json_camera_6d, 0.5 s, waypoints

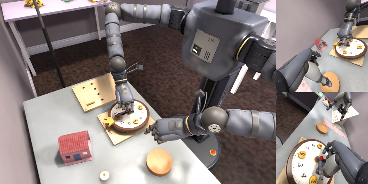R -46 82 884, -2 74 68, 34 64 -69, 17, tips 18 24 106, 17 69 107, 7 44 67, -10 41 60, -22 40 53. L 84 156 674, -16 55 82, 98 15 9, 65, tips 15 7 124, 15 -102 125, 6 -44 74, -10 -40 66, -22 -39 59. Base. Camera 726, 1 -74 -68
{"right": {"position": [-0.046, 0.082, 0.884], "rotation": [0.941, -0.218, 0.258, 0.337, 0.642, -0.689], "gripper": 0.017, "thumb": [0.018, 0.024, 0.106], "index": [0.017, 0.069, 0.107], "middle": [0.007, 0.044, 0.067], "ring": [-0.010, 0.041, 0.060], "little": [-0.022, 0.040, 0.053]}, "left": {"position": [0.084, 0.156, 0.674], "rotation": [0.075, -0.823, 0.563, 0.984, 0.153, 0.093], "gripper": 0.065, "thumb": [0.015, 0.007, 0.124], "index": [0.015, -0.102, 0.125], "middle": [0.006, -0.044, 0.074], "ring": [-0.010, -0.040, 0.066], "little": [-0.022, -0.039, 0.059]}, "base": [0.000, 0.000, 0.000]}

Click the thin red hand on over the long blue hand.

{"right": {"position": [-0.054, 0.069, 0.896], "rotation": [0.944, -0.212, 0.252, 0.329, 0.643, -0.692], "gripper": 0.018, "thumb": [0.017, 0.025, 0.106], "index": [0.017, 0.070, 0.107], "middle": [0.007, 0.043, 0.074], "ring": [-0.010, 0.040, 0.066], "little": [-0.021, 0.039, 0.059]}, "left": {"position": [0.084, 0.157, 0.674], "rotation": [0.074, -0.823, 0.563, 0.984, 0.153, 0.093], "gripper": 0.066, "thumb": [0.015, 0.008, 0.125], "index": [0.015, -0.102, 0.125], "middle": [0.006, -0.044, 0.075], "ring": [-0.010, -0.040, 0.067], "little": [-0.021, -0.040, 0.059]}, "base": [0.000, 0.000, 0.000]}
